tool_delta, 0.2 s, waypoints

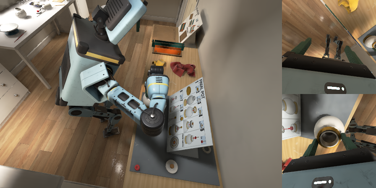R 114 724 532, 1 100 0, -93 1 -36, 76. L -21 485 967, 0 100 0, 36 0 -93, 110. Base. Camera 853, 4 81 59, 100 -5 0

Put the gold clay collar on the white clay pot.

R500500509500500500495 B500500500
